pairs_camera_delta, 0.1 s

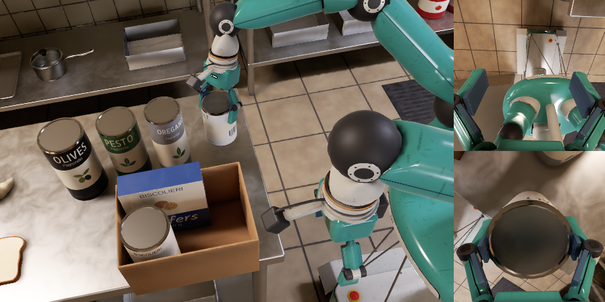R -22 -96 1036, -9 76 65, -79 -45 42, 78. L 154 137 616, 7 61 79, -18 -77 61, 96. Camera 1796, -7 -61 -79

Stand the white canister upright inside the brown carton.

R: position x=-1 y=-14 z=-18 grip=-10 | L: position x=-1 y=-12 z=-15
